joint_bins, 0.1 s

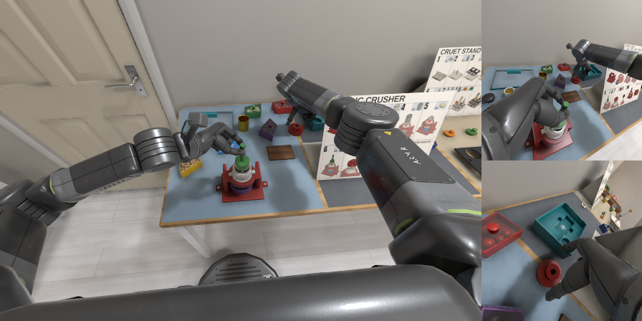R joints 78 16 -91 34 50 -82 100, 655 -319 66, 0 0 -100, 25 -97 0, 96, tips 15 -9 124, 24 102 126, 6 103 125, -10 40 66, -22 39 60. L joints 56 39 -65 130 38 -57 99, 385 -36 221, -7 -76 -65, -100 9 0, 2, tips 15 -34 124, 16 -57 125, 6 -45 62, -10 -43 56, -22 -42 51. Torso joints 375. Base. Head -5 53. Camera 68 -6 598, 59 -5 -81, -9 -100 0

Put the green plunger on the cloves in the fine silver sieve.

128 128 128 128 128 128 128 255 128 128 128 128 128 128 128 128 128 128 128 128 128 128 128 126 128 127 128 126 129 127 0 128 128 128 128 128 128 128 128 128 128 128 128 128 128 128 128 128 128 128 128 128
